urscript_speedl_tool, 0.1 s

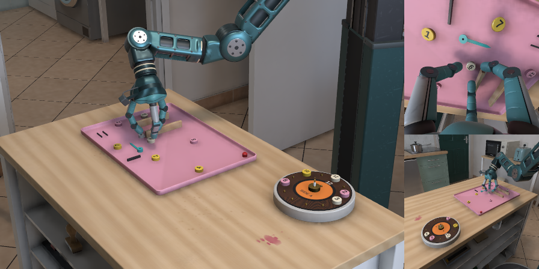R -157 819 1668, 1 100 0, -36 0 93, 42, tips 0 -29 152, 25 14 152, -25 15 152. Base. Camera 860, -1 45 89, 100 2 0

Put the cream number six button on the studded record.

speedl(in_tool([-0.004, 0.000, 0.005, 0.00, 0.00, 0.00]), a=5)
rq_move(187)
set_thumb([0.000, 0.014, 0.000])
set_index([-0.021, -0.010, 0.001])
set_middle([0.010, -0.011, 0.001])
set_base([0.000, 0.000, 0.00])
